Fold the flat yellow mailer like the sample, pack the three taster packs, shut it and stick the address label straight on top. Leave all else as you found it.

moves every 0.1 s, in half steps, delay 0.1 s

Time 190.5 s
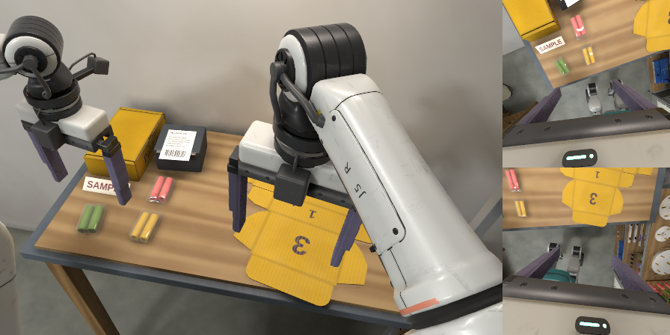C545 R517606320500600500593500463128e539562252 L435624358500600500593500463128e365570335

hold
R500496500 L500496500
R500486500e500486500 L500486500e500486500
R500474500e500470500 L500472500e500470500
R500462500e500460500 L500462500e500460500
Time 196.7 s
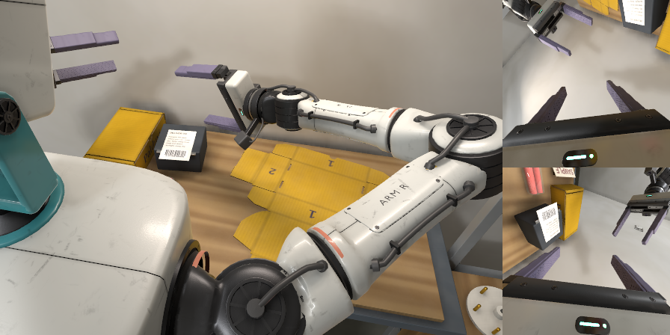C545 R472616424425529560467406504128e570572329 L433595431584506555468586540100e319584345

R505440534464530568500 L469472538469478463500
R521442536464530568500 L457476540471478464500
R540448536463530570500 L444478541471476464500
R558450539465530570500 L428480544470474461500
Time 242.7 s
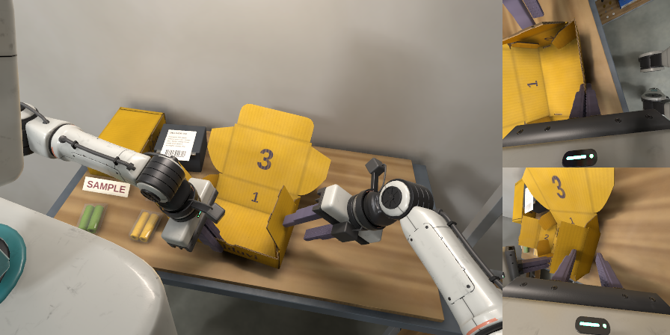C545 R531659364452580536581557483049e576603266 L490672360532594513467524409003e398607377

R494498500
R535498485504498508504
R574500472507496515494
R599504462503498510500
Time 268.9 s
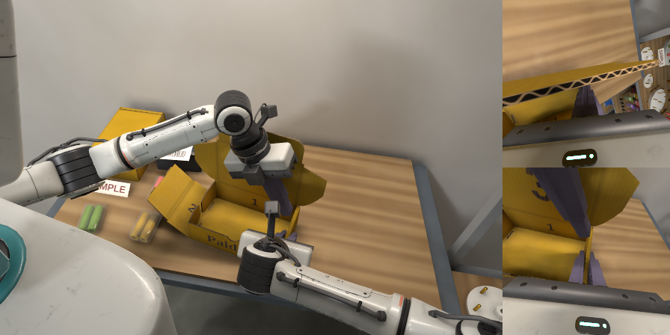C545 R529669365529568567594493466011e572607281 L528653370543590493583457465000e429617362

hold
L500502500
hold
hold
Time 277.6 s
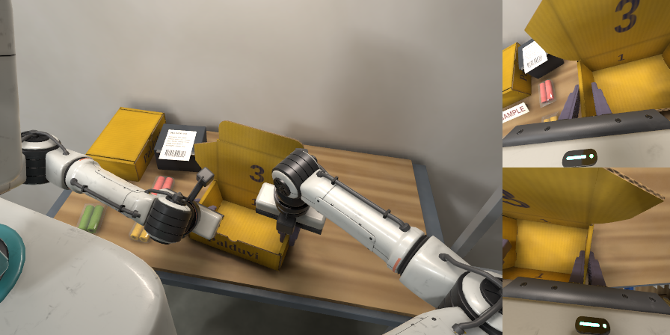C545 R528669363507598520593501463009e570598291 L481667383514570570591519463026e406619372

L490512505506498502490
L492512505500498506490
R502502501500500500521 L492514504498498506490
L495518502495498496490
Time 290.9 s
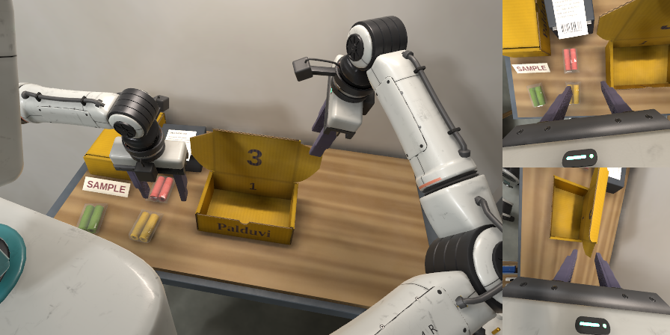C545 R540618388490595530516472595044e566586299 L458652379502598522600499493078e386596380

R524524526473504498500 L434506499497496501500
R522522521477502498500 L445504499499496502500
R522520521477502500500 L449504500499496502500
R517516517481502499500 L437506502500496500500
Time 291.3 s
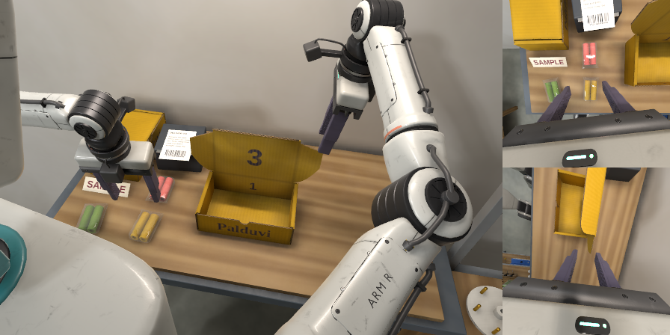C545 R545623393489599507517495598044e553581315 L443653378501598521600500496078e371597378

R509508510 L412506501500494500500
R506502502499502497500 L396514500500492500500
L400530499499492502500
L423536499499494502500
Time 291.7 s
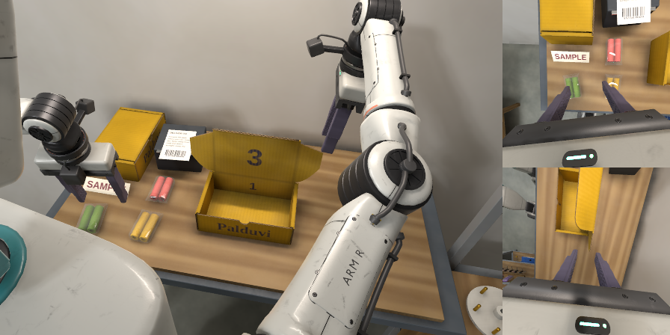C545 R547625394489599501518501598044e543578322 L423656378500598521600499501078e351597370

L461522501
hold
L500500500
L500500500
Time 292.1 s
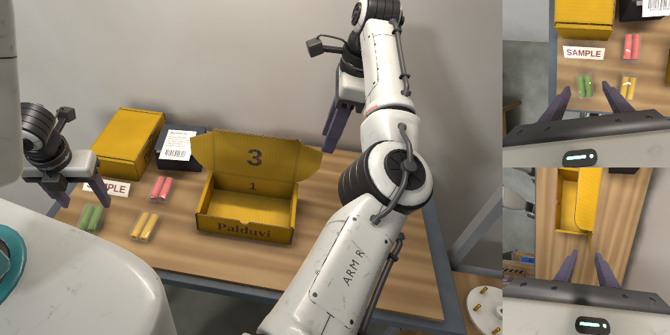C545 R547625394490599501518501598044e543578322 L416660378500598521600500503078e341598364

hold
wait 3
R498500499 L501500498
L501498498
hold
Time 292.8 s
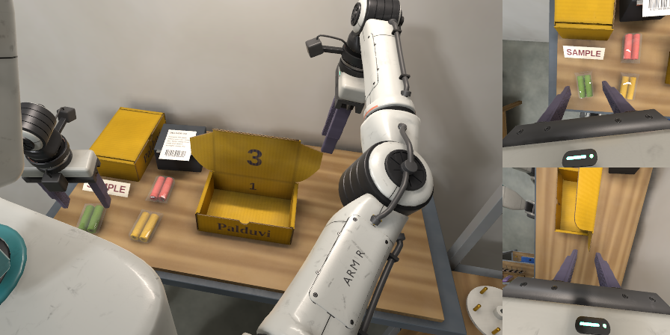C545 R546625394490599501518501598044e544578322 L416660378499598521600500503078e341598364

hold
hold
L495544502e496508494
L492582505
L493572506
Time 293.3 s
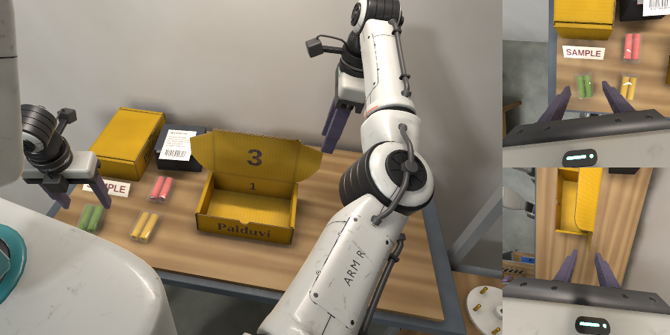C545 R546625394490599501518501598044e544578322 L416664378499598521600500503078e341598363

L497544501500500500473
L500520500
hold
L500500500
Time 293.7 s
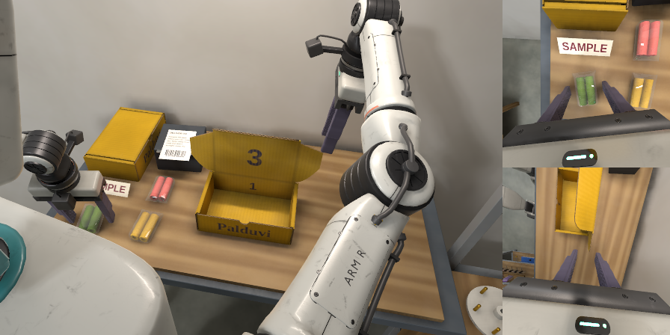C545 R546625394490599501518501598044e544578322 L415675379499598521600500503078e341602362

hold
hold
L503492499
L513450500500502500500
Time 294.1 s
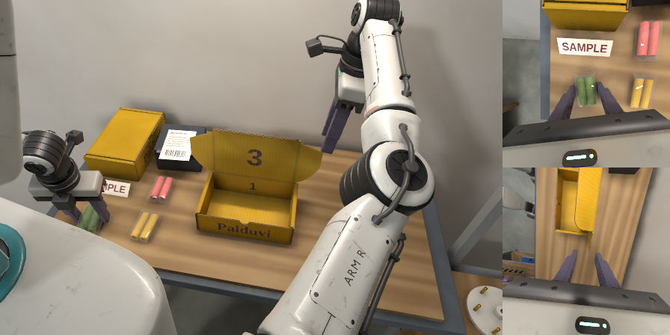C545 R546625394490599501518501598044e544578322 L415675379499598521600500503054e341602362

L531410503500506500497
L567420508500508500500e566478546
L602448512500506500500e604490560
L619468512500506500500e624494557
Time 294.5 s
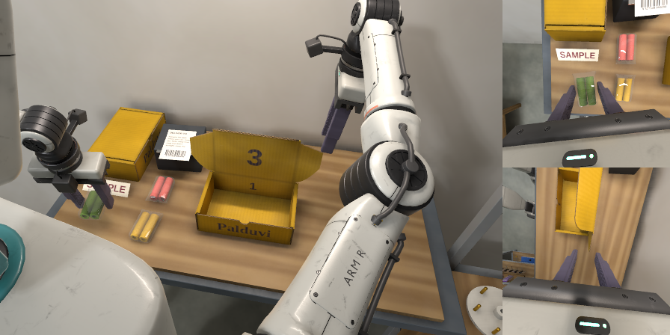C545 R546625394490599501518501598044e544578322 L423661380500598521600500500054e348598368

L624478512500508500500e624496544
L624482512500508500500e623496531
L625484513501506498500e619494519
L625484513501508498500e619488508
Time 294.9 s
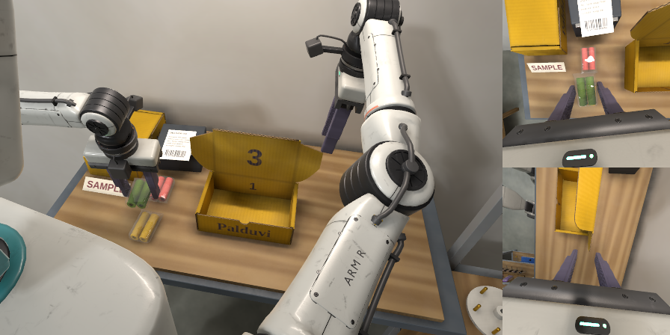C545 R546625394490599501518501598044e544578322 L450655383500598520600501494054e375597379

R500500500 L625484514501508498500
L625484514501508498500
L623486514503508497500
L613502512503508497500
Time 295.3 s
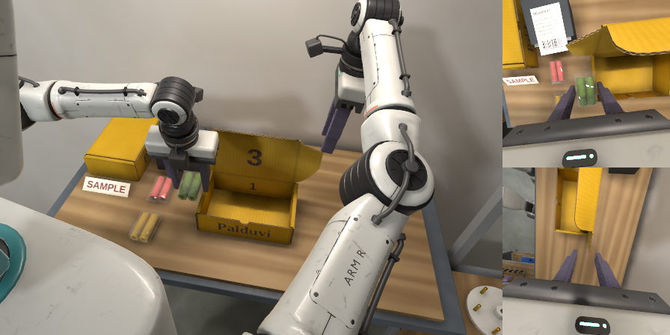C545 R546625394490599501518501598044e544578322 L477651386501598520599501489054e402594378

L596520512501506498500
L556520510501504498500
L517508506
L500502504
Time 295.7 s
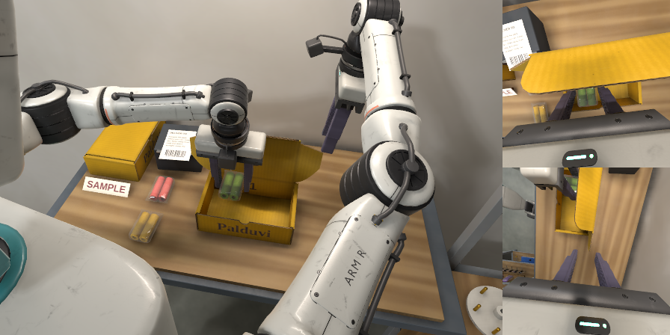C545 R547625394490599501518501598044e544578322 L497653388502598520599501484054e421594372

hold
L500502500501500498500
L500500500
hold
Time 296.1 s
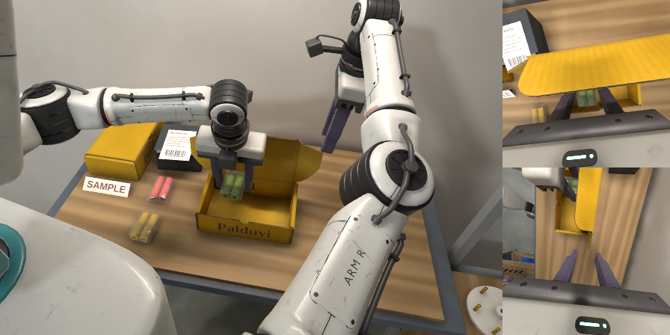C545 R546625394490599501518501598044e544578322 L498653388503598521599500484054e420594373

L500508500
L498556499e498522499
L494602498e494544498
L494596500
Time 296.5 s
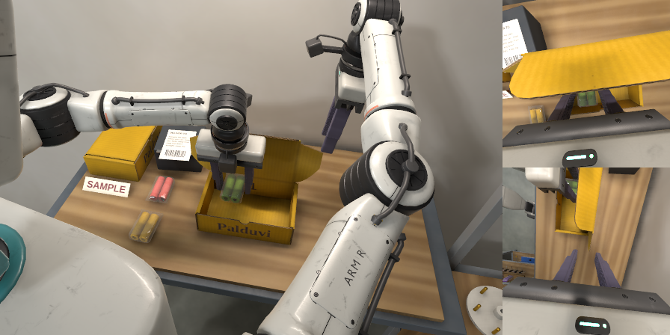C545 R546625394490599501518501598044e544578322 L497658388503598521599500484054e420597373

L497564501500500500512
L500530500
hold
hold
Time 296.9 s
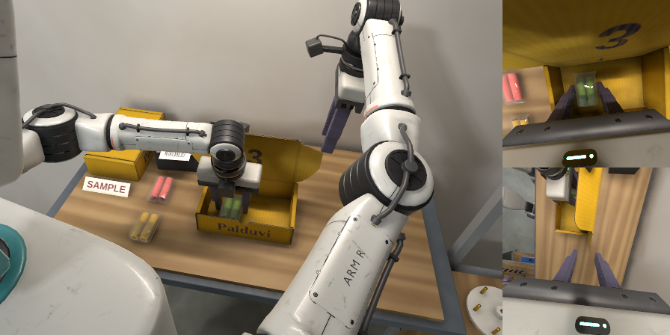C545 R546625394490599501518501598044e544578322 L497674388503598521599500484064e420604372

L500492500
L499450502499502497500
L494406500500504494512
L471392491498504493500e457452524
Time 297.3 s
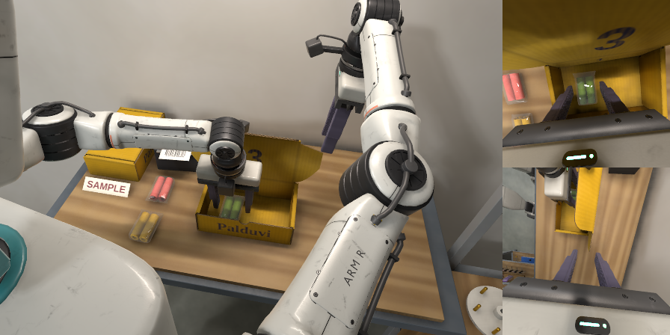C545 R546625394490599501518501598044e544578322 L497669388504598520599499484066e419602372

L446402484498504495500e436454528
L424420480498504495500
L407440474498504495500
L396466470498504495500
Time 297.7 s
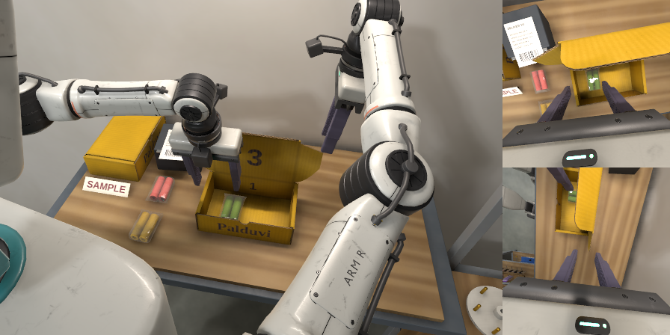C545 R546625394490599501518501598044e544578322 L486647385510597520598494480078e405593378

L390492470498504495500
L392522470497504497500
L398548470497504497500
L412568474498504495500
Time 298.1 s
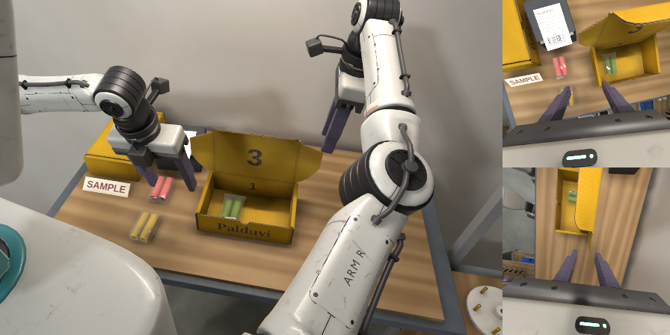C545 R546625394490599501518501598044e544578322 L463644378516597519597489477078e380595379

L429576480496504494500
L460550487
L489516496
hold
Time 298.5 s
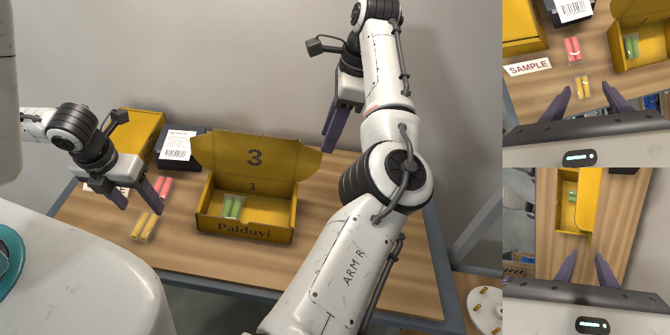C545 R546625394490599501518501598044e544578322 L448658374521596517595484475078e360603373

hold
hold
L499544502500498500500e495510496
L499582502500494500500
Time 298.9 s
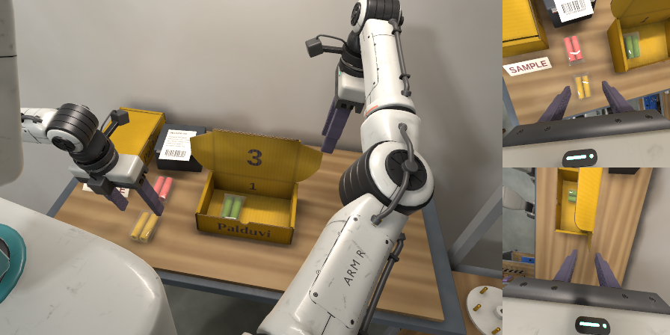C545 R546625394490599501518501598044e544578322 L448658374520597517596484475078e361603374

L497572501
L498544499500498500500
L498520499
hold
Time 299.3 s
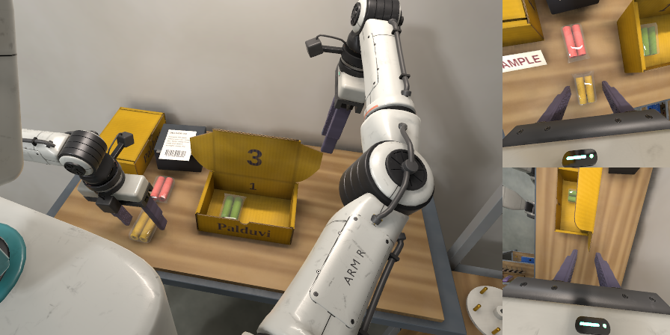C545 R546625394490599501518501598044e544578322 L447672374519597517596485478078e360608372

hold
L500500500500500500473
hold
hold
hold
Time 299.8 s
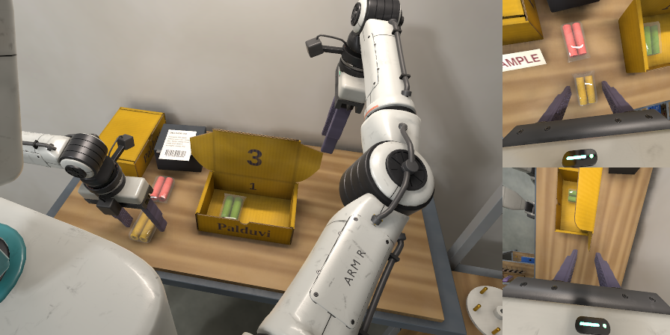C545 R546625394490599501518501598044e544578322 L447673374519597517596485478066e360609372

L502492501
L506452502
L518416504500498500500
L549418512
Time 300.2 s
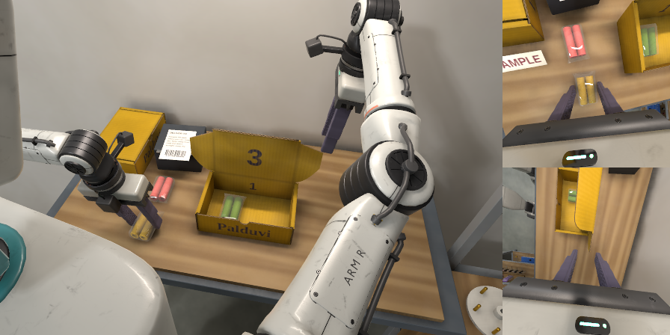C545 R546625394490599501518501598044e544578322 L448669374519597517596485478054e360607372

L578440520
L595460525
L604474524500498500500e607478516
L607480521
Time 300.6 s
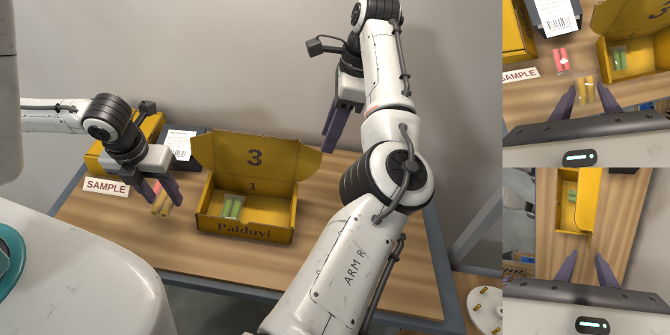C545 R546625394490599501518501598044e544578322 L463654378519597517597485479054e377602378

L609482517
L608484513503498499500
L609484511
L609486511
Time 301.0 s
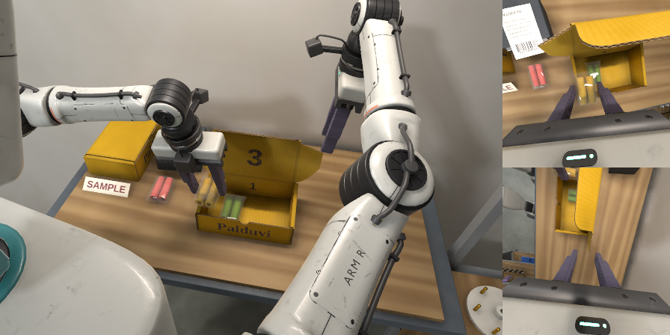C545 R546625394490599501518501598044e544578322 L487650382518597517597486480054e401598378

L609490511
L601508510501498496500
L584522510
L548520507
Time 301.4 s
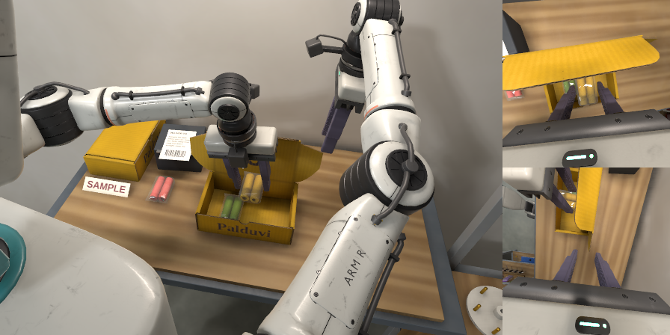C545 R546625394490599501518501598044e544578322 L511649384518597517597485481054e424595371

L515508506503500499500
hold
L499500502
L500500500501500498500
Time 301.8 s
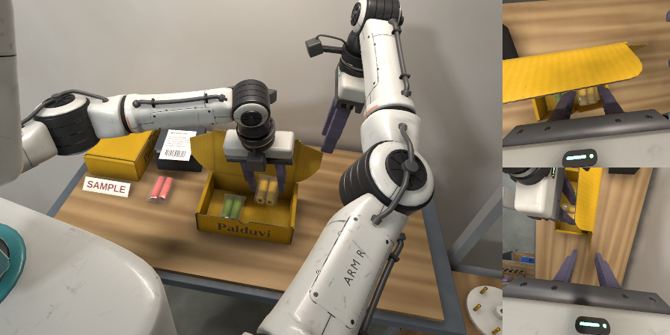C545 R546625394490599501518501598044e544578322 L517651385518597518597485481054e430595367

hold
hold
L499556502500502500500e498524499
L497608501e493548497
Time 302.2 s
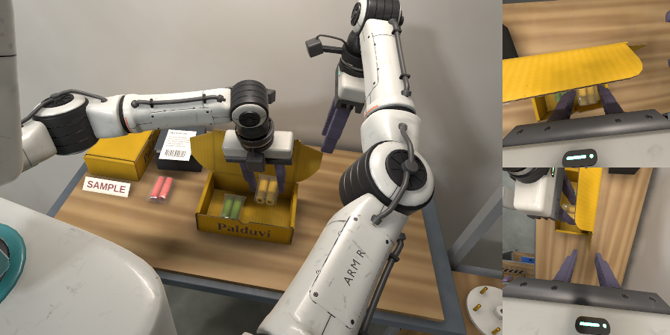C545 R546625394490599501518501598044e544578322 L517651385519596518597485481054e429595368

L497600501500504500500
L500564500500504500513
L498532499500502500500
hold
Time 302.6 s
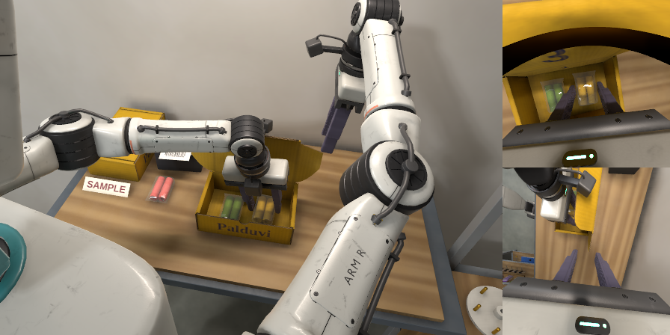C545 R546625394490599501518501598044e544578322 L516671385519597518597485479054e429604367

L500500500
L500492500
L498452499501498503500
L489410500505496504500
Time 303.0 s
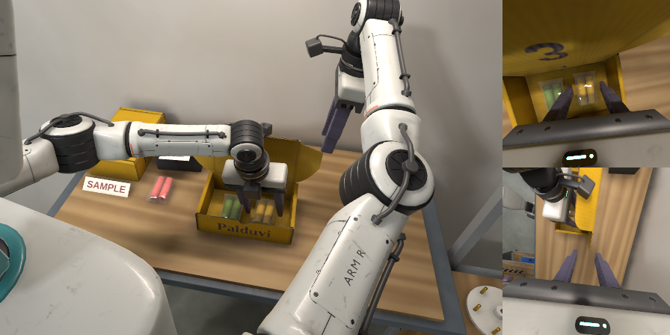C545 R546625394490599501518501598044e544578322 L516671385519597518596485478067e428605367

L460408498507494505500e474452524
L426428498507494505512e441462538
L404452500504494506500e423478540
L394470503504494506500e418486536
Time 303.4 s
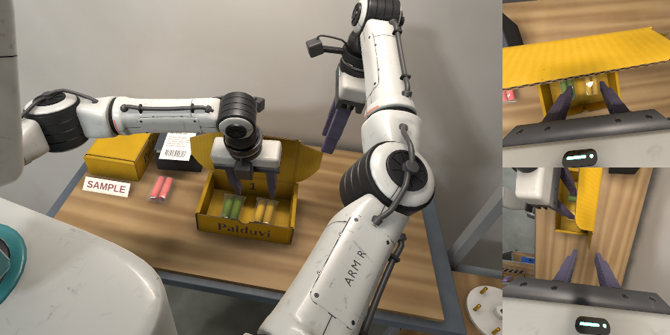C545 R546625394490599501518501598044e544578322 L508653385516596523598488482067e422596372

L390484510504494506500
L389496518504494508500
L393506530504492508500
L395514540506492507500
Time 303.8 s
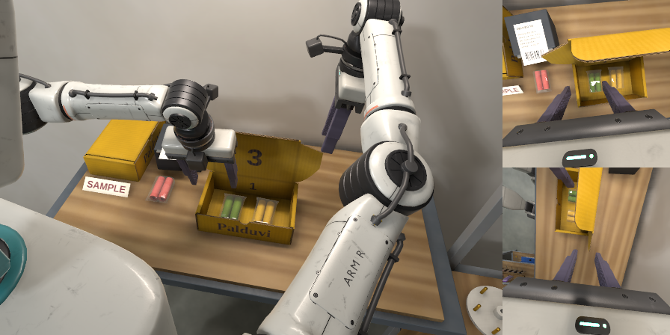C545 R546625394490599501518501598044e544578322 L481648388510595528599493486079e398595379

L400520550506494507500
L407526555504494506500e419502500
L417542550504494506500
L433550541504494506500
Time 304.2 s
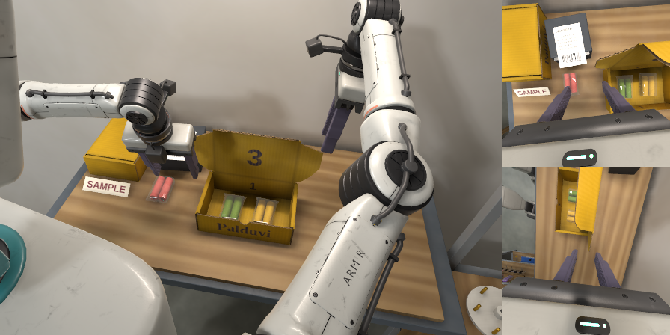C545 R546625394490599501518501598044e544578322 L462652397506595532599497490079e383596380

L461536524502496505500
hold
hold
hold
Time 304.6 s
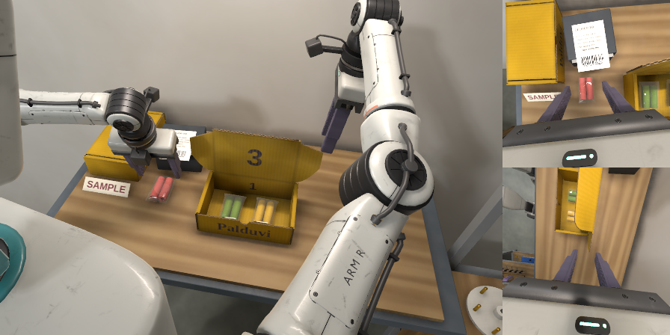C545 R546625394490599501518501598044e544578322 L452660403502594534600500493079e375599378

hold
L498542506500506500500
L497582509500512500500
L496574505500510500500
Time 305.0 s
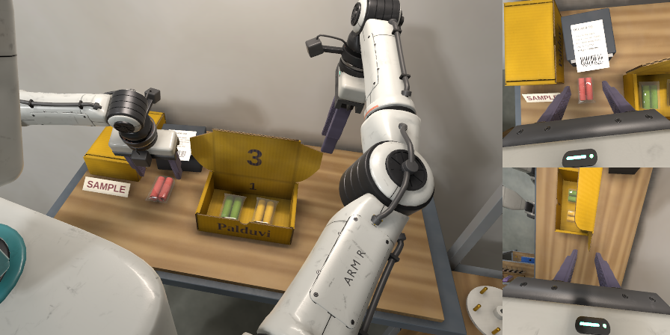C545 R546625394490599501518501598044e544578322 L452663403503594534600500491079e375600378

L498544499501506498473
L500520500
hold
L500500500
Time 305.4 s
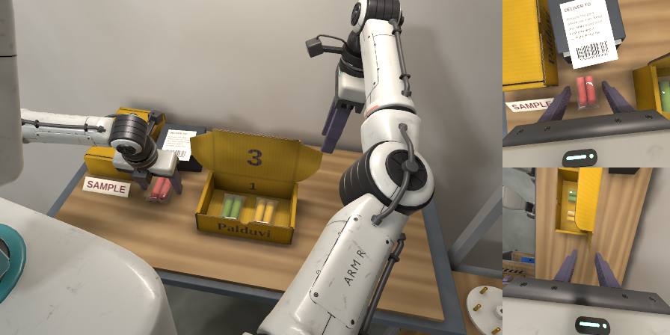C545 R546625394490599501518501598044e544578322 L452674404505594534599500486069e374606377

hold
hold
L500492500
L506452496e506472507
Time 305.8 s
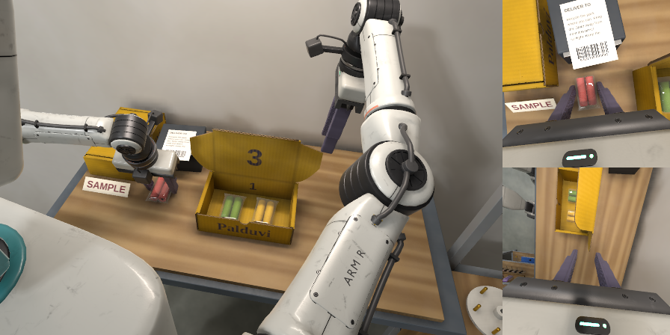C545 R546625394490599501518501598044e544578322 L452674404505594534599500486053e373606377

L518414487
L544420467
L570446449499502502500
L587464443
